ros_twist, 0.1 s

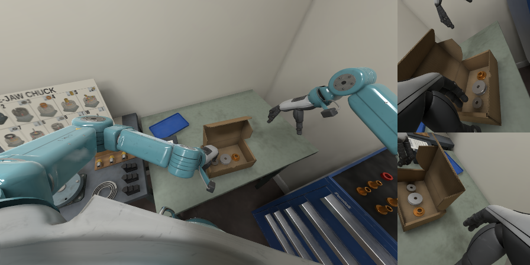R 542 -227 215, -12 -17 -98, 57 80 -21, 96, tips 15 -10 124, 21 104 125, 4 103 125. L 349 36 120, 0 -1 -100, -93 36 -1, 47, tips 15 -16 124, 21 -78 125, 4 -78 125. Base. Head 14 52. Camera 122 18 615, 60 15 -79, 24 -97 0

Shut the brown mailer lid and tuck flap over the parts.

right_twist: {linear: {x: -0.021, y: 0.212, z: 0.074}, angular: {x: 0.04, y: -0.05, z: -0.35}}
right_gripper: {position: 0.096}
right_thumb: {thumb_x: 0.000, thumb_y: 0.000, thumb_z: 0.000}
right_index: {index_x: 0.000, index_y: 0.000, index_z: 0.000}
right_middle: {middle_x: 0.000, middle_y: 0.000, middle_z: 0.000}
left_twist: {linear: {x: -0.030, y: 0.060, z: -0.006}, angular: {x: -0.44, y: 0.01, z: 0.83}}
left_gripper: {position: 0.054}
left_thumb: {thumb_x: 0.000, thumb_y: 0.012, thumb_z: 0.000}
left_index: {index_x: 0.000, index_y: -0.016, index_z: 0.000}
left_middle: {middle_x: 0.000, middle_y: -0.013, middle_z: 0.000}
cmd_vel: {linear: {x: 0.000, y: 0.000}, angular: {z: 0.00}}
head: {pan: 0.00, tilt: 0.00}
